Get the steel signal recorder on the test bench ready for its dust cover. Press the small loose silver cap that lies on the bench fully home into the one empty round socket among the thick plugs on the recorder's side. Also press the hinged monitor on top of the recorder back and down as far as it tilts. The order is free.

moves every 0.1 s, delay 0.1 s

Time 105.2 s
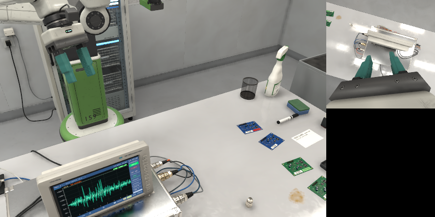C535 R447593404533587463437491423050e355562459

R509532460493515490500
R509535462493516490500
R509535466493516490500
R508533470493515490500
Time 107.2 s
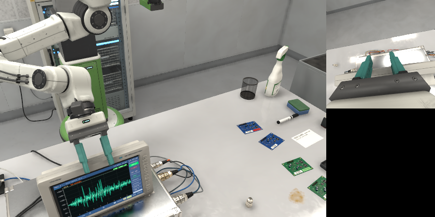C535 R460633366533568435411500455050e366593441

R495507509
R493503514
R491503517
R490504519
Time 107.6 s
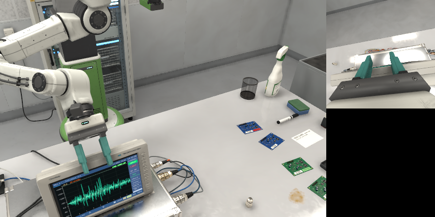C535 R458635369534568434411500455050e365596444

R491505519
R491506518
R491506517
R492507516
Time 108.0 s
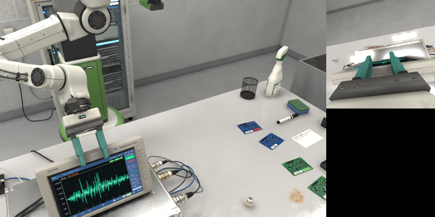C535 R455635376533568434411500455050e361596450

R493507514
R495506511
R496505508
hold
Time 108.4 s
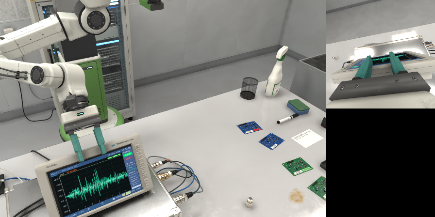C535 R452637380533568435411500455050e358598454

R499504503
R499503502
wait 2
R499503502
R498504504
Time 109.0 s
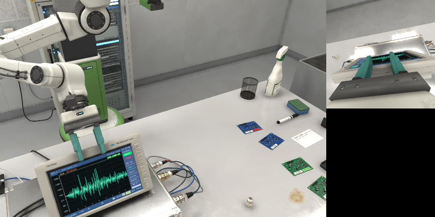C535 R452637381533568435411500455050e357598455

R497506505
R497506506
R500500500500500500500
R501501500
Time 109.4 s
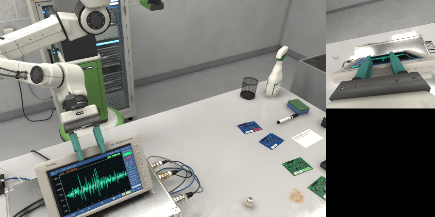C535 R452637382534567434411500455050e357598456

hold
hold
R500500500
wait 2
R502496497501500501500
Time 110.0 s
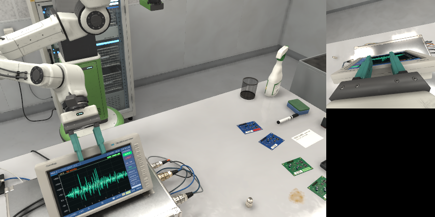C535 R452637381534567434411500455050e357599456

R506487493
R517478490
R530473489
R543478495
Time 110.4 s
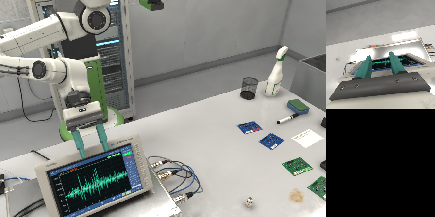C535 R457631378533568435411500454050e360595451

R551486503499500500500
R555493511e541497458
R555497515499500499500e545498461
R554499517
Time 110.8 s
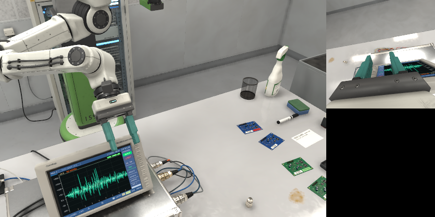C535 R478626380533568435411500454050e374592433

R554500518
R555501519499500500500
R554501519
R554502519
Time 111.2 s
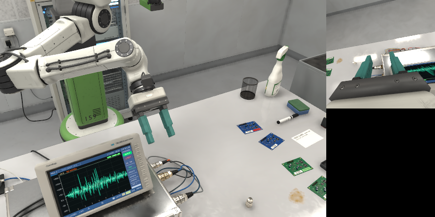C535 R501626387534567434411500454050e395593418

R554503519499500499500
R554504519e560500487
R553505519
R553507518499499500500
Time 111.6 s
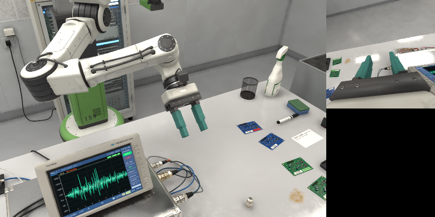C535 R524628394534566433411500454050e421594410

R553510517
R553514516499500499500
R551520515
R546529512
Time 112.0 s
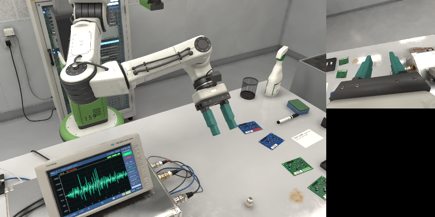C535 R546633401535565433411500454050e445596410

R539537508499499500500
R531545504e527516511
R525550501499500499500e525505509
R519553498499500499500e523500508
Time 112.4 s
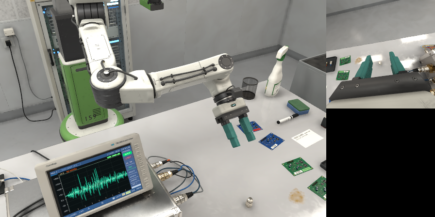C535 R562649404535565432411499454050e462602414

R515554497e523500509
R511555496e521504510
R510556496e523504512
R509554496e527505515
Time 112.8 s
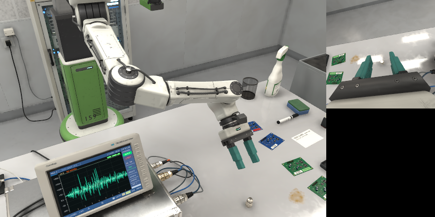C535 R568672402535564431411499454050e473603418

R508550497500499499500e526506516
R506540497e519508514
R504529498500500500500e515507512
R502516499e510504508
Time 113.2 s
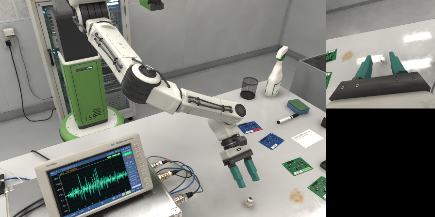C535 R572691401536563431411500454050e483606425

Re504501503
R499500500
hold
hold
R501505497500500500490
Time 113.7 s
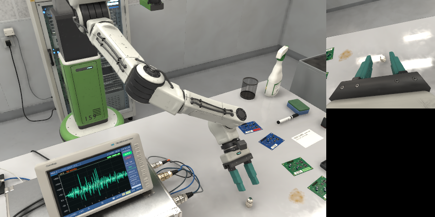C535 R572694401536564431411500454050e486607427

R502512494
R503519491499499500500
R503522490e509510511
R503523490e514508514
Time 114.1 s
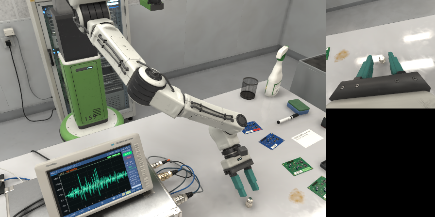C535 R573700398536563431412499453041e487610429

R504521491500500499500e512509514
R503517494
R501512497
R501505499
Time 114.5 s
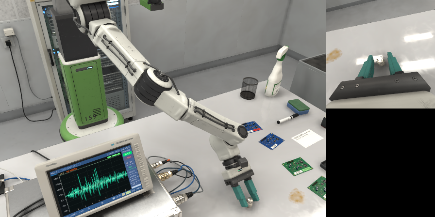C535 R574708394536563431412500453040e491614434

hold
R500499500
R500499500500500500460
hold
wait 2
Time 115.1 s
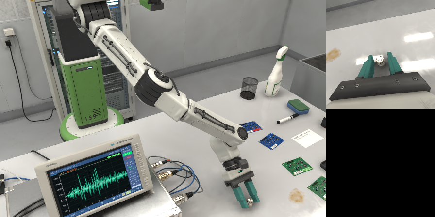C535 R575709394536563431412500453040e492616435

hold
hold
hold
hold
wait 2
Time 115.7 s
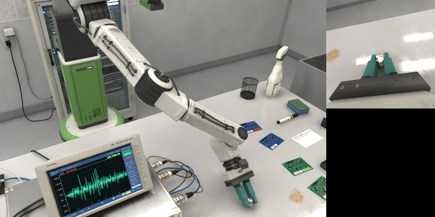C535 R575709394536563431412500453022e492616435

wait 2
R499496500500499501500
R499492500500498503500
R499488501502494507500
R499485502504491512500
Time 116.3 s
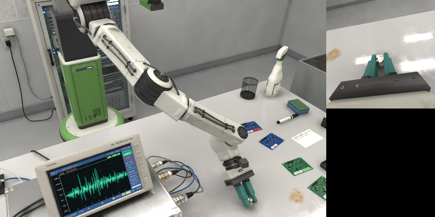C535 R574708394536563432412498452021e491614434

R497481502505490515500
R495478503505489515500
R492475504505489515500
R489474503504489515500
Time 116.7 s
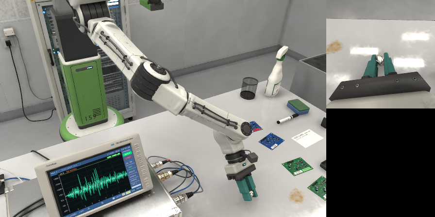C535 R573701396532574441421486440021e489605429

R487474504505489516500
R484476505505489516500
R480477506505489516500
R477479506505489516500
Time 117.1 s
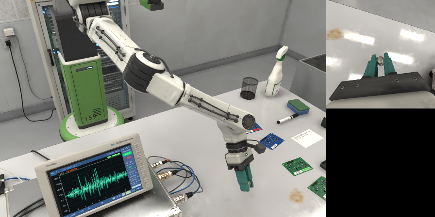C535 R568690397523584451437475427021e485595423

R475481506505489515500
R474484507505489515500
R472487507504489516500
R471488507504489516500
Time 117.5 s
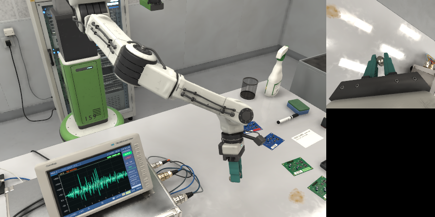C535 R558682400512591460456468416021e480587419

R469489507505490516500
R469490507505490516500
R468491508505489516500
R468492507504489516500
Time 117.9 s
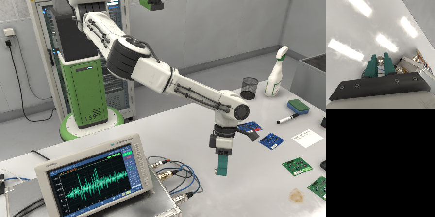C535 R546678403496594467477467409021e476582416

R468494506505489516500
R468495505505489516500
R467497503504489515500
R467500502504490515500
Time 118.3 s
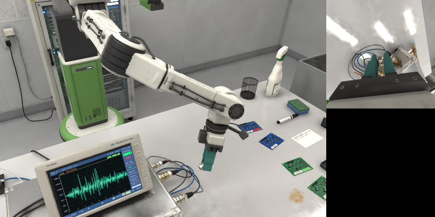C535 R532675406480594471500471404021e473579415

R468504501505490516500
R469506498505489516500
R472508496504489516500
R475509494504489515500
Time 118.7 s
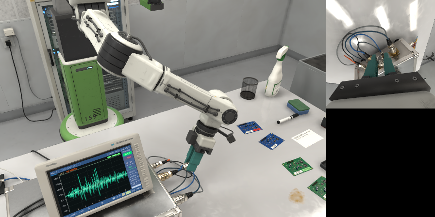C535 R519676406464590473521480404021e471579414

R481508495505489515500
R485507495504490515500
R489505496503491514500e509511505
R492503497503492511500e505514503
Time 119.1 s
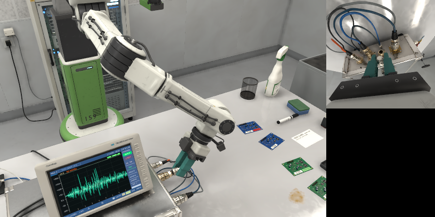C535 R510680404450582472539493408021e474582416

R496501499502495506500e501510501
R499500499
hold
hold
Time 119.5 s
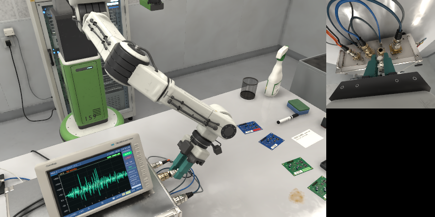C535 R508681403444577471546500411021e475586416

R500506500
R499512500
R499519500
R498522499
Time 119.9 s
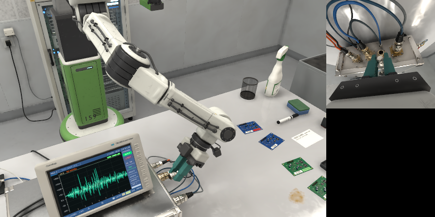C535 R508684403444577471546500411021e475588417

R496523498
R495520497500500500500
R494514496
R493507496e493508498
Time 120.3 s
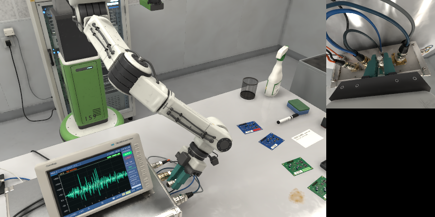C535 R506693402443577471546500411021e476594418

R493502497e489507496
R495500498e491506497
R497500499
R497500498
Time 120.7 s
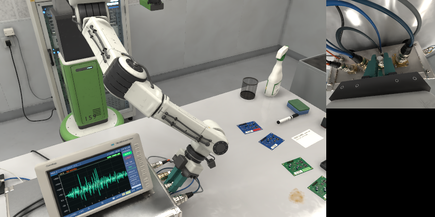C535 R504694401444577471546500411021e473597417

R496499498
R495499498
R494499497
R492499496
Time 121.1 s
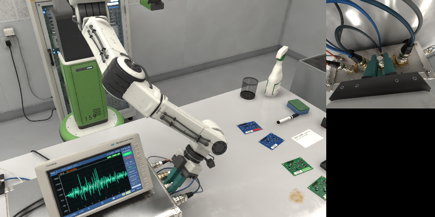C535 R503694401444578471546500411021e472597416

R491499495
R489500494
R489500494
R490500494
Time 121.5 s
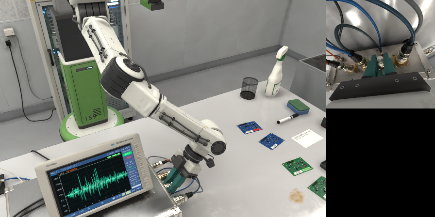C535 R503694401445578471546500411021e471596416

R493500496
R497500498
R500500500
R502500501
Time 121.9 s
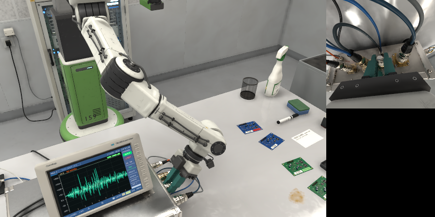C535 R503694401444578471546500411021e471597416

R502500501
R503500502
R504499502
hold
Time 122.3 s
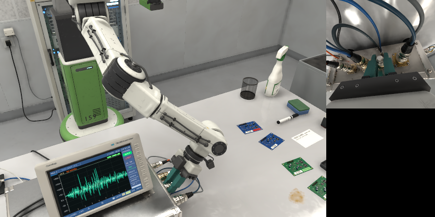C535 R503694401443577471546500411021e472597417

hold
R502499501
R501500500500499499511
R501500500
R500500500
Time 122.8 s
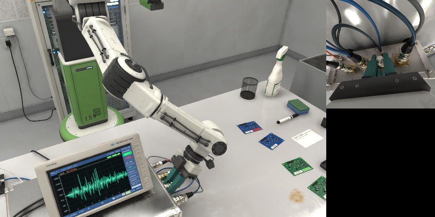C535 R503694401443577470546500411021e472597417

hold
hold
R500499500500500500500
R501498500
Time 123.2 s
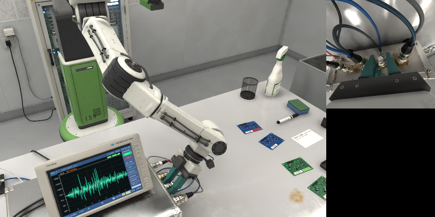C535 R503694401444577470546499411032e472597417

R505493503
R509486505
R515477508
R519470511500500500539
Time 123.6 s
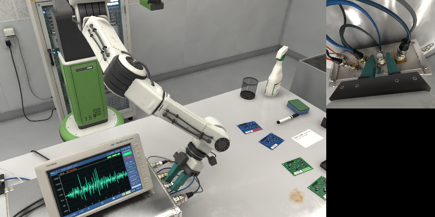C535 R505691402443577470546500411032e473595417

R523464513
R524461513
R522462512
R519466511
